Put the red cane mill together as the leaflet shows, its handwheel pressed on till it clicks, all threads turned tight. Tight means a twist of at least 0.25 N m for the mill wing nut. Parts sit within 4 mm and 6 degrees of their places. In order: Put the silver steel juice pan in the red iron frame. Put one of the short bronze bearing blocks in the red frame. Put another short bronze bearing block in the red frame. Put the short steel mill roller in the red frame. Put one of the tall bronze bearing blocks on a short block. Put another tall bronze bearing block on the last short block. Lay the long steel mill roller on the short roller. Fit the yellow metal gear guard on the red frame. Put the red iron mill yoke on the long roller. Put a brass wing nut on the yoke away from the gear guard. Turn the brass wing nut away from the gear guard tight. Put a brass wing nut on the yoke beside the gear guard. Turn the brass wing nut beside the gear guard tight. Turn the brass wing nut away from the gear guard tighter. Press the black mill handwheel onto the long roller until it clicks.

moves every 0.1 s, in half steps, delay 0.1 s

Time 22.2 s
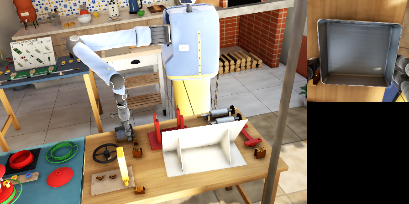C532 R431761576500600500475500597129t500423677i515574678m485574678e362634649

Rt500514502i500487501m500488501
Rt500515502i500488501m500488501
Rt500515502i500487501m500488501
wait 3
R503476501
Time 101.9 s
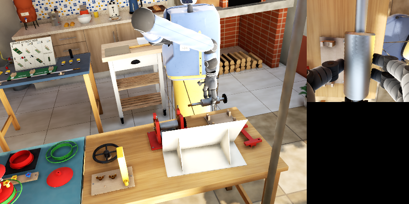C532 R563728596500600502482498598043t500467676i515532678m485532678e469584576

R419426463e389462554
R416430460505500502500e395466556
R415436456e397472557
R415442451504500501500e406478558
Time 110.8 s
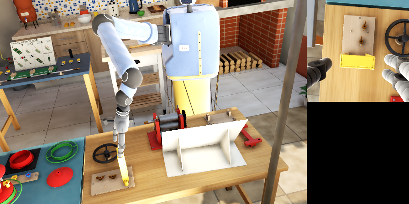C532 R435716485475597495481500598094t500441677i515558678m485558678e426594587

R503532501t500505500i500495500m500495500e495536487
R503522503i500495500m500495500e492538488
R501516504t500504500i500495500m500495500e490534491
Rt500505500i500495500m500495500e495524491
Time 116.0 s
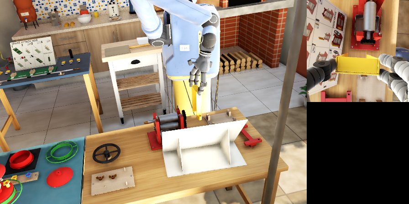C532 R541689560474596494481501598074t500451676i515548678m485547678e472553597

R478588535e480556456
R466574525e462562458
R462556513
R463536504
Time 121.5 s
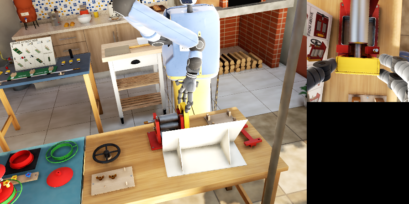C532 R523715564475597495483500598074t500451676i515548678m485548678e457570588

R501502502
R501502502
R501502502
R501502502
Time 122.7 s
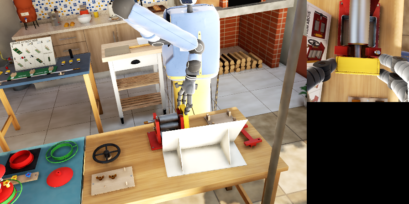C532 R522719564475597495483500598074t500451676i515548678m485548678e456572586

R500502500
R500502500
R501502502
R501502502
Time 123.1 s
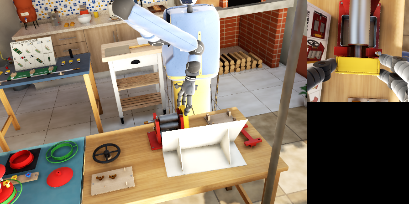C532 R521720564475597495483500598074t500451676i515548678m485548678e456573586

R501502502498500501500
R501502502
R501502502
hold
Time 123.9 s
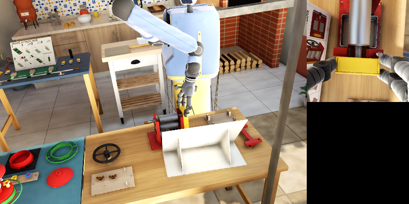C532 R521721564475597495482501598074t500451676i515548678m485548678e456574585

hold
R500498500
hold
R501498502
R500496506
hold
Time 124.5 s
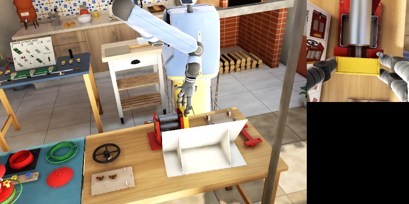C532 R521721564475597495482500598074t500451676i515548678m485548678e456574585

R501498502
R500500500
hold
R499502503
hold
R501500502
R503498501
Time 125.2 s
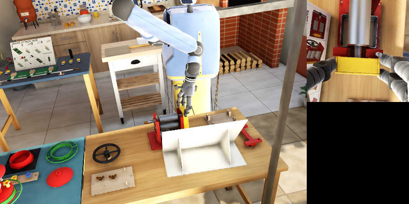C532 R521721564475597495482501598074t500451676i515548678m485548678e455574585

hold
R504498501
R504496501
R504498499
R502500499
R501502502
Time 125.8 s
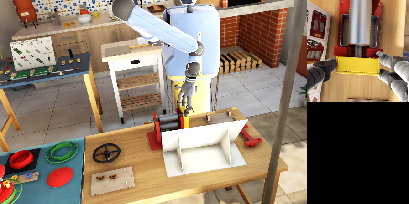C532 R521721564475597495482500598074t500452676i515548678m485548678e456574585

hold
R503502501
R502500499
R500498500
R498498501
R501496502
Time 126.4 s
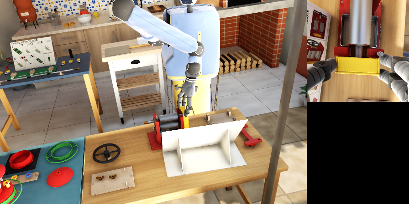C532 R521721564475597495482500598074t500452676i515548678m485548678e456575585

R499494503
R498496501
R498498501
R501502502t500525496i500478496m500478496
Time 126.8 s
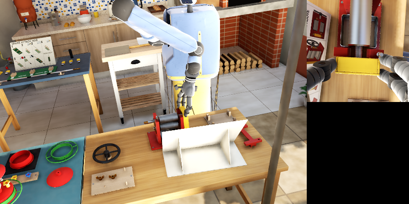C532 R521721564475597495482500598074t500451676i515548678m485548678e455575585

R501504502
R501504502
hold
hold
hold
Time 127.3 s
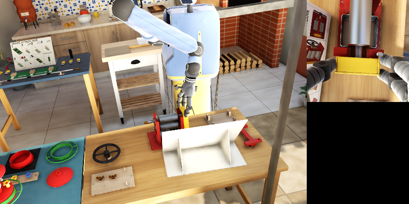C532 R521721564475597495482501598074t500451676i515547678m485547677e456575585

R501502502
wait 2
R499500503
R499498503
hold
R501500502
hold
R501502502
hold
R499500504
R498498505
R498498505
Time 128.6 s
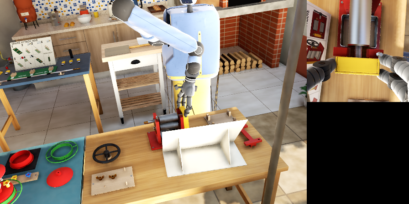C532 R521721564475597495482501598074t500451676i515547678m485547677e455575585

R500498506
R501496504
R501498502
R501502502
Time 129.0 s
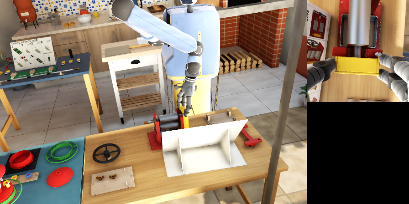C532 R521721564475597494482501598074t500450676i515547678m485547677e455575585

hold
R501502502
hold
R503500503
hold
R505500502
R505498502
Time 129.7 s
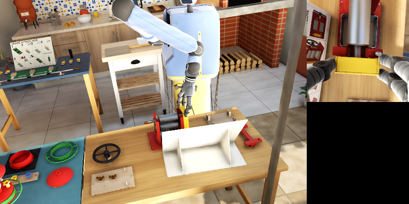C532 R521721564475597494482501598074t500450676i515547678m485547677e456575585

R504498501
R504498501
R504496499
R502496499
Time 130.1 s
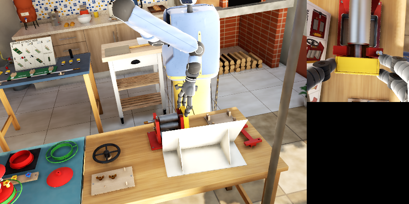C532 R522721564475597495482501598074t500451676i515547678m485547677e456575584

R500498500
R501502502
R501504502
hold
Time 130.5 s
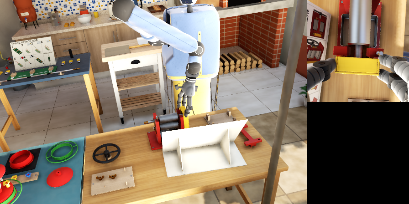C532 R522721564475597495482501598074t500451676i515547678m485547677e456575584

R502502499
R503498497
R501498497
hold
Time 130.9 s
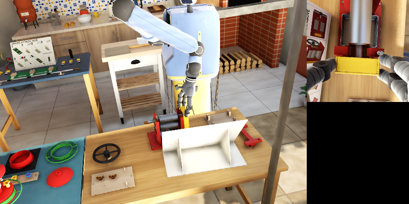C532 R522721563475597495482500598074t500451676i515547678m485547677e456575584

R500496500
hold
R502496499
R500494500
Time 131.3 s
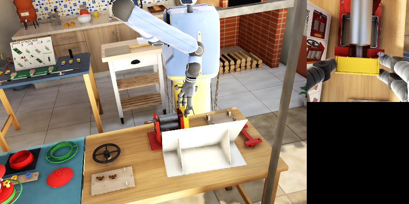C532 R521721563475597495482500598074t500451676i515547678m485547677e456575584

hold
R500498500
R501500502
R499502503
R499504503
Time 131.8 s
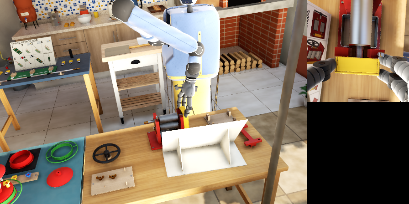C532 R521721563475597495482500598074t500451676i515547678m485547677e455575584

hold
R500504500
R500504500
R498502501
R498498501
hold
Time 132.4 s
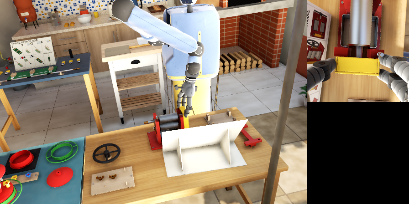C532 R521721563475597495482500598074t500451676i515547678m485547677e455575584

R499500503
R501502504
hold
R499504503
R498500501
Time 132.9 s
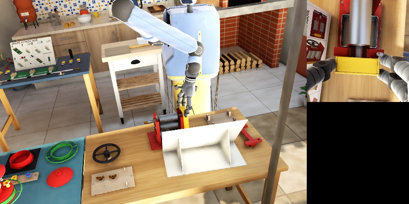C532 R521721564475597495482501598074t500451676i515547678m485547677e455575584

R498498501
R499500503
hold
R501502502
R501504502
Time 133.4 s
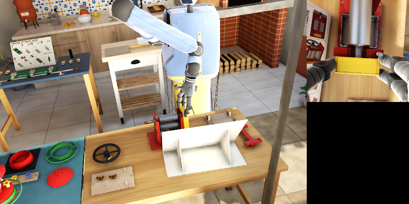C532 R521721564475597495482501598074t500451676i515547678m485547677e455575584

R499504503
R497500503
R498500501
R500500500
hold
R501502502
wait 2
R497500503
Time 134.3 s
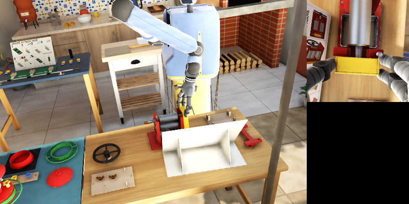C532 R521721564475597495482501598074t500450676i515547678m485547677e455575584

R495498504
R496496506
R499496504
R501498504
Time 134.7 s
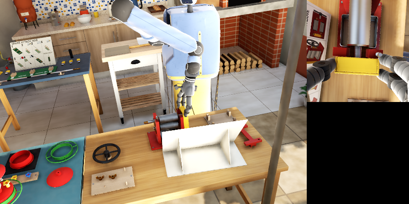C532 R521721564475597494482501598074t500450676i515547678m485547677e454575585

R501500502
R501502502
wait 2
R499502504
R500500506
hold
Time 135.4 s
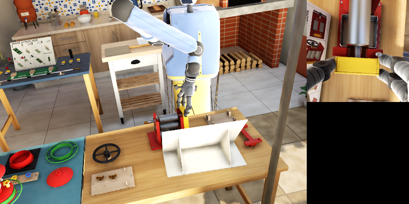C532 R521721564475597494482501598074t500450676i515546678m485547677e455575584

R500498506
R504496505
R503500503
hold
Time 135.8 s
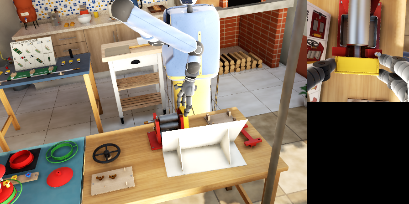C532 R521721565475597494482502598074t500450676i515547678m485547677e455575584

R501502502
hold
R499504503
R501502504
R504500505
hold
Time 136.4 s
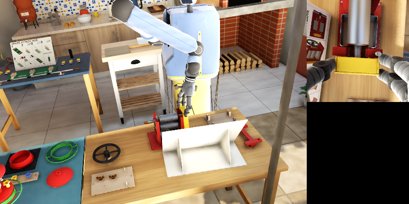C532 R521721565475597494482501598074t500450676i515546678m485547677e455576584

R503498503
R505498502
R503498501
R502496499
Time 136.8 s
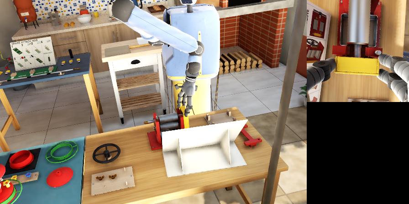C532 R522721565475597494482501598074t500450676i515547678m485547677e456576584

R504496499
R504498499
R502500499
R501502502
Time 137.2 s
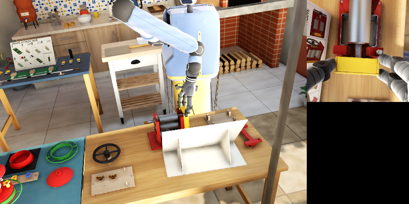C532 R522721564475597495482501598074t500450676i515547678m485547677e456576584

R501502502
R500502500
R500500500
R502498499
R504498499
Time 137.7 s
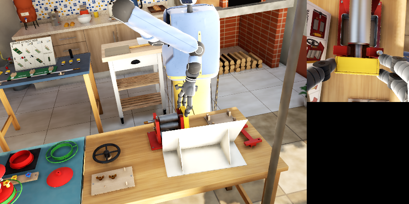C532 R522721564475597495482501598074t500450676i515547678m485547677e456576584

R503498497
R501496497
R500496500
R500494500
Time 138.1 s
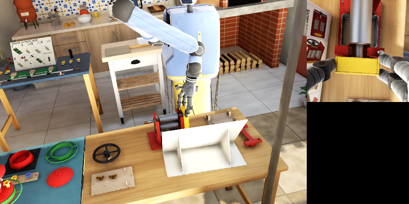C532 R522721563475597495482500598074t500450677i515547678m485547677e456576584

hold
R502498499t500527496i500480496m500480498
R500500500
R500502500
hold
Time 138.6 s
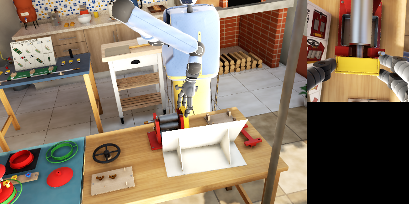C532 R522721563475597495482500598074t500451677i515548678m485548678e455576584

R501502502
hold
R500498500
hold
R500498500
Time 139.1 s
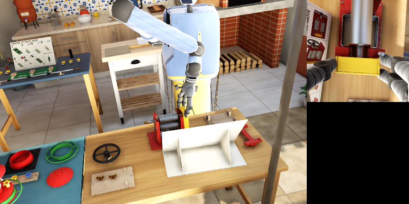C532 R521721563475597495482500598074t500451677i515548678m485548678e455576584

R499494503
R498496501
R498500501
R499502503
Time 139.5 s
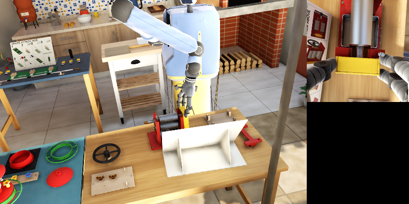C532 R521721563475597495482500598074t500451677i515548678m485548678e454576584

R501502504
R501504502
hold
R499504503
hold
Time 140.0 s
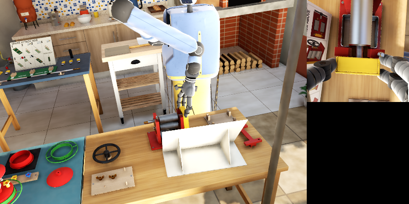C532 R521721563475597495482501598074t500451677i515548678m485548678e454576584

hold
R500502500
R500500500
hold
R501500502
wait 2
R503496501500500500500
hold
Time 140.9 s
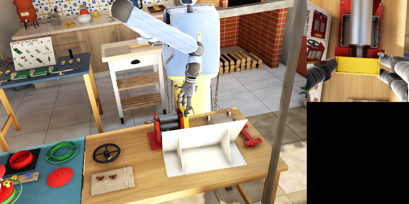C532 R521721563475597495482501598074t500451677i515548678m485548678e454576584

hold
hold
R501498504t500523496i500480496m500480497
Rt500511499i500491499m500491499
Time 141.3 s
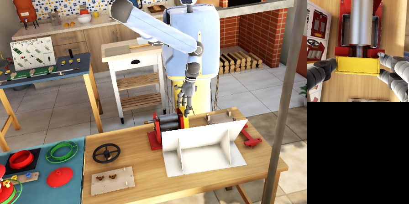C532 R521721563476597495482500598074t500451677i515548678m485548678e454576584

Rt500499500i500501500m500501500
R503498501t500498500i500502500m500502500
Rt500497500i500503500m500503500
Rt500497500i500503500m500503500
Rt500494500i500506500m500506500
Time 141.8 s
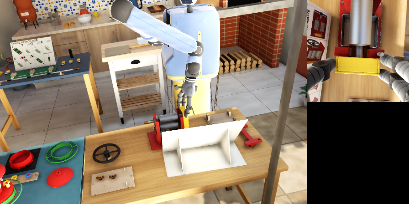C532 R521721563475597495482501598080t500448677i515550678m485551678e454576584

hold
Ri500503500m500503500
hold
hold
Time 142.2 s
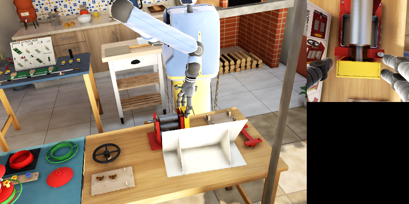C532 R521721563475597495482501598090t500443677i515555678m485555678e454576584

hold
hold
hold
hold
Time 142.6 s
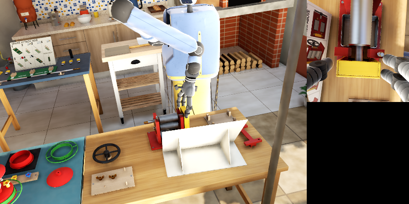C532 R521721563475597495482501598090t500443677i515555678m485555678e454576584

hold
hold
R501478502
R501460502500502500500t500503499i500495500m500495500
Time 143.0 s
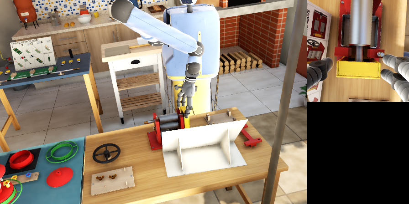C532 R521721563475597495482501598090t500443677i515555678m485555678e454575585

R503456501500508500500t500511499i500487500m500488500
R507466502500516500500t500511499m500488500
R518478498501524497500t500512500i500488500m500488500
R530488496501532496500t500512500i500488500m500488500e502508493
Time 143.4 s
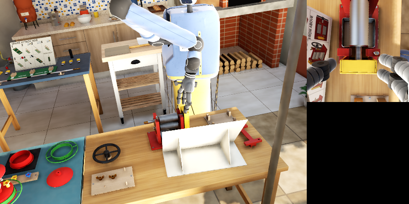C532 R522713563476597497490501600070t500453676i515544678m485545678e453573587

R542498492500534494500t500511500i500490500m500489500e512516485
R551506488500536494500t500502500i500498500m500498500e518524479
R559514486500536494500t500510498i500492499m500492499e524532471
R563522486498534494500t500501500i500499500m500499500e527538467
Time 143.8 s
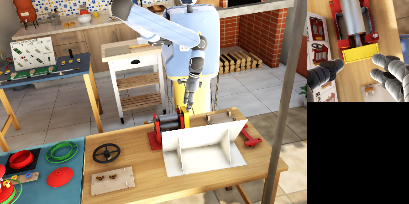C532 R531714561480598503516501599051t500462676i515535678m485536678e457577583

R571524484497534492500t500510498i500492499m500492499e530542466
R574530482497536492500t500499501i500500501m500500501e537546466
R576532482497536492500t500506499i500495499m500495499
R580534480496534495500t500497502i500503501m500502501
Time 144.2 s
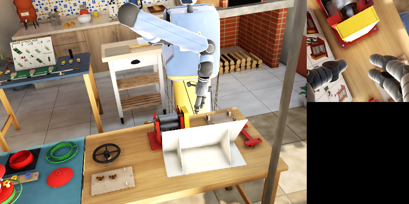C532 R546720557485599506541500591040t500468675i515530678m485531678e466585576

R584534479496534495500
R586538480495536493500t500496501i500503501
R588540480495536493500e549554470
R589538477494536494500m500501500e558550473
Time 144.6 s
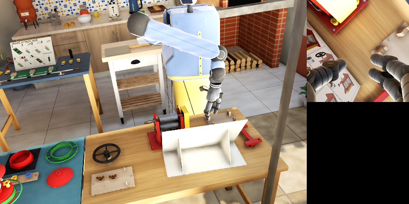C532 R564728553491599507564500577043t500466677i515532678m485532678e477596569

R589536477494534494500e557550476
R590536479494534494500
R591536481494534496500
R590534479492536496500
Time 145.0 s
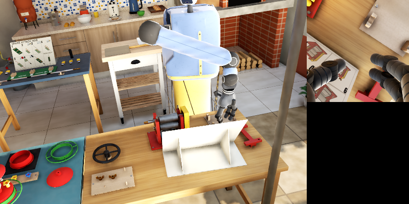C532 R583736548495600506581500558044t500466677i515532678m485532678e491607564

R588532480492536496500
R585530483492534496500e564544490
R576522486492530496500e557534495
R562514489492526496500e550528497
